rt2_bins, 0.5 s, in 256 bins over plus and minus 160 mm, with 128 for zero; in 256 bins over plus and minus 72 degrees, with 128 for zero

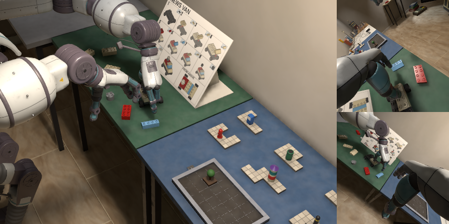R 341 -531 246, 0 0 -100, 100 0 0, 119, tips 21 -14 152, 30 130 154, 6 130 155. L 574 -417 67, 3 5 -100, 38 92 6, 58, tips 20 -5 153, 21 -113 155, 9 -54 92. Camera -180 -1359 1103, 49 55 -67, 75 -66 2

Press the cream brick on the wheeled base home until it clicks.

0 128 128 128 128 128 128 0 128 128 128 128 128 128 128 128 128 130 149 154 128 128 127 132 126 133 127 128 128 128 128 128 128
